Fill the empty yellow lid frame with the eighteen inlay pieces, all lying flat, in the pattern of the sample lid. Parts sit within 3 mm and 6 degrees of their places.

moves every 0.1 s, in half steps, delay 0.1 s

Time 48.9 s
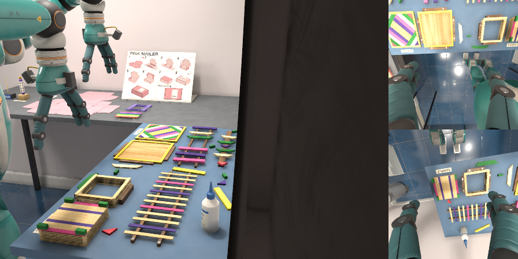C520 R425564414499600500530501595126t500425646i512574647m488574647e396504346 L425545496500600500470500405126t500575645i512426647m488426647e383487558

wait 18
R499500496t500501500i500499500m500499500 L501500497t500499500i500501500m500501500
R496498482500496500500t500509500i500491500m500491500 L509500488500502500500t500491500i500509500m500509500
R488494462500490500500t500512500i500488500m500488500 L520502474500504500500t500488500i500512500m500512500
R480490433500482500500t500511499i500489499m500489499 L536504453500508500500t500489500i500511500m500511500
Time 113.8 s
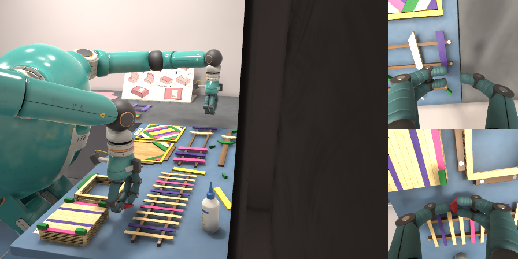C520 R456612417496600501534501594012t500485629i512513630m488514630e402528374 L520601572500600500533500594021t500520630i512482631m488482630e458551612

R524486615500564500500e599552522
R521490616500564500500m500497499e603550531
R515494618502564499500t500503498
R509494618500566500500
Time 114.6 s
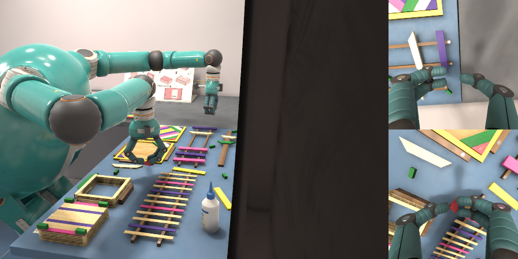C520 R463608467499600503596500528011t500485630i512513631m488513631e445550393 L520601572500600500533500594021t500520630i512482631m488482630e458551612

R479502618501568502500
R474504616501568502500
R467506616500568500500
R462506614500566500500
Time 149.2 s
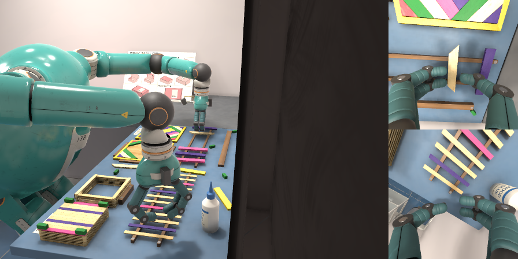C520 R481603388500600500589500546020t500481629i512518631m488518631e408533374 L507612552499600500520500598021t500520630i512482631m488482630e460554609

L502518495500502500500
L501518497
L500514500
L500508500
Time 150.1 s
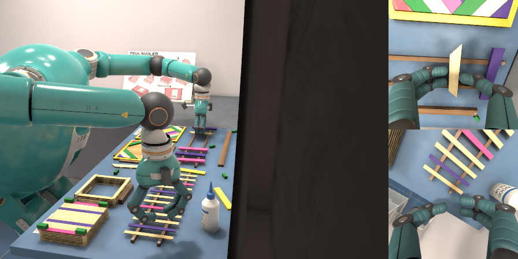C520 R481603388500600500589500546020t500481629i512518631m488518631e408533374 L508616551500600500521500598017t500517630i512484631m488483631e460556608

Lt500496500i500506500m500506500
Lt500502500i500501500m500506500
Lt500500498i500502498m500501499
Lt500497497i500503498m500501498
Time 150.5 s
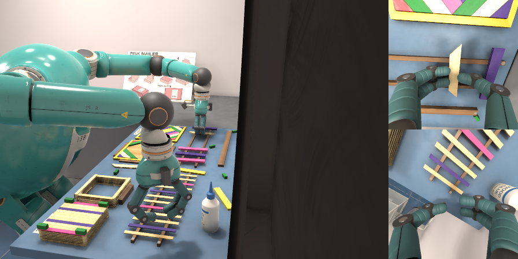C520 R480603388500600500589500546020t500481629i512518631m488518631e408533374 L508616551500600500521500598012t500516631i512488632m488488632e460556608

L500502500
L497498499500502500500t500496498i500503499m500502499
L490486495500512500500
L474472488500530500500t500496498
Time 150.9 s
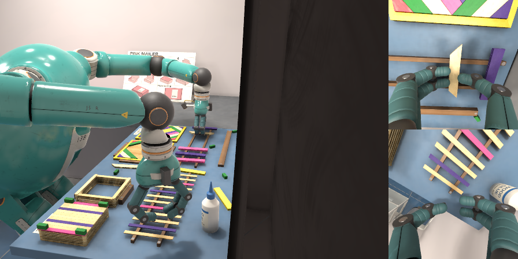C520 R481603388500600500589500546020t500481629i512518631m488518631e408533374 L507616551499600500522500597012t500516630i512487631m488487631e460556608

L446470475500560500500
L419474463500590500500e494480513
L406482457500604500500
L404490458501606502500
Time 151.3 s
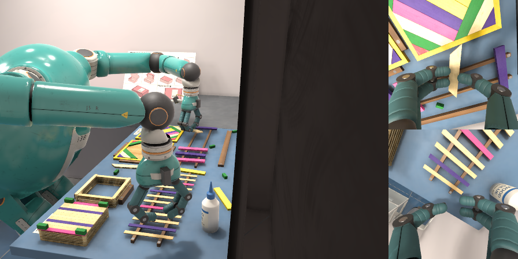C520 R481603388500600500589500546020t500481629i512518631m488518631e408533374 L494610545500600500567500574012t500516630i512487631m488487631e459553610

L404496458501606502500
L404500458499606503500
L407502459499606503500
L406506457501606502500e516504473
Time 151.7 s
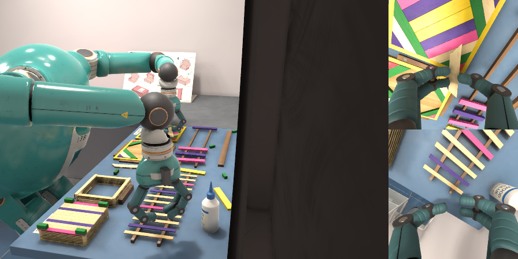C520 R481603388500600500589500546020t500481629i512518631m488518631e408533374 L473609536500600500600500505012t500516630i512487631m488487631e459553610

L406510457500606500500e519506463
L409512459499602503500e519512457
L422514467499586503500e517514458
L442516474500564500500
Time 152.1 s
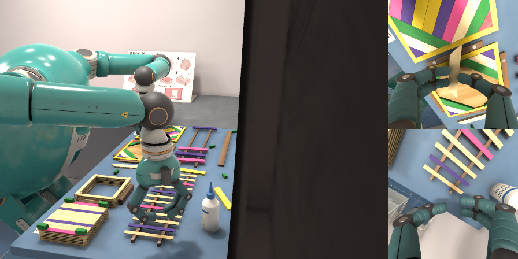C520 R481603388500600500589500546020t500481629i512518631m488518631e408533374 L453612527500600500575500434012t500516630i512487631m488487631e463555602

L465516485500540500500
L483510493501518502500
L495506498499506503500
hold
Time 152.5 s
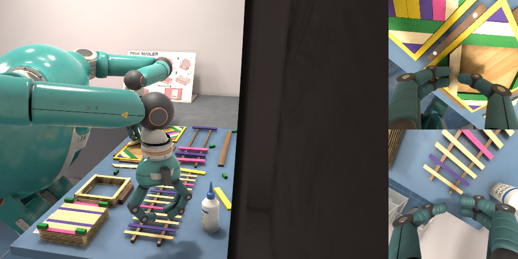C520 R481603388500600500589500546020t500481629i512518631m488518631e408533374 L447614524500600501556501417012t500516630i512487631m488487631e465557596

hold
hold
hold
L499502503502500495500i500504498
L499506504504500492500
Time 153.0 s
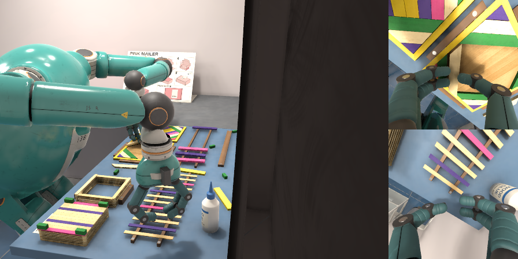C520 R481603388500600500589500546020t500481629i512518631m488518631e408533374 L447615524500600500555500417012t500516630i512487631m488487631e465557597

L499508503504500494500
L498508501503500497500
L497506499
L495504498
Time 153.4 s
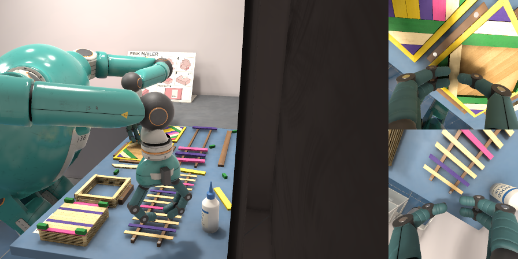C520 R481603388500600500589500546020t500481629i512518631m488518631e408533374 L447616525504600503555500417012t500516630i512487631m488487631e466558595

L495504498497500503500
L498504501494500506500
L501504504496500506500
L500502506
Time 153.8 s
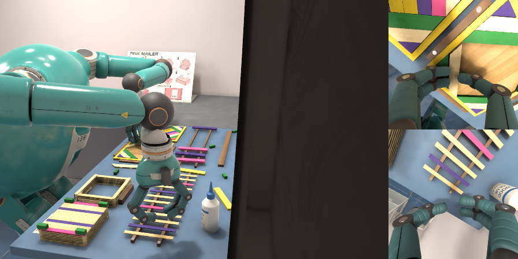C520 R481603388500600500589500546020t500481629i512518631m488518631e408533374 L446617525501600500555500417012t500516630i512487631m488487631e465559596

hold
hold
hold
Lt500498500i500502499m500501500
Lt500499500i500501500m500501500
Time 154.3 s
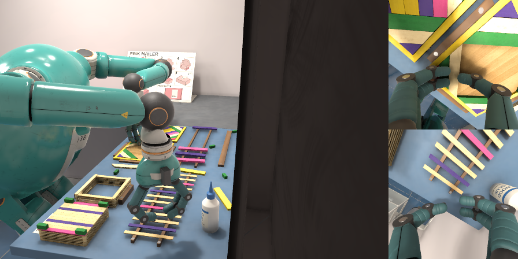C520 R481603388500600500589500546020t500481629i512518631m488518631e408533374 L446617525501600500555500417012t500516630i512487631m488487631e465559597

Lt500502500i500498500m500498500
Lt500503499i500497500m500497500
Lt500504499i500495500m500495500
hold
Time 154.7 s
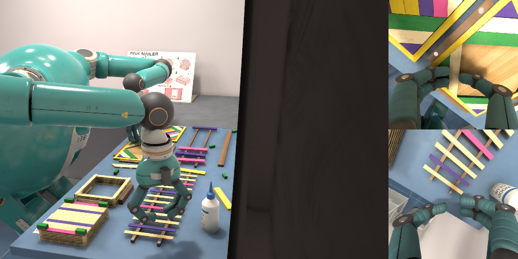C520 R481603388500600500589500546020t500481629i512518631m488518631e408533374 L446617525501600500555500417017t500519629i512485631m488485631e465559597

Lt500501500
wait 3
L501492496500502500500
L499478485501506502500
L498470460503518501500i500499500m500499500
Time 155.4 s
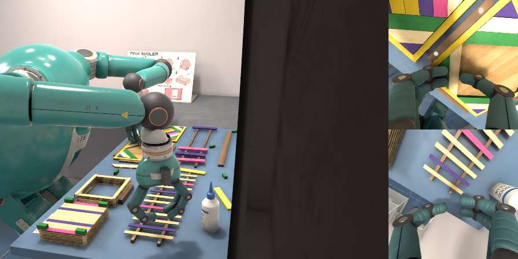C520 R481603388500600500589500546020t500481629i512518631m488518631e408533374 L446617525500600500555500416020t500520629i512483631m488483631e465559597

L496468425503534501500
L496474400503544501500
L496484389504550501500
L496494389504550501500t500499500
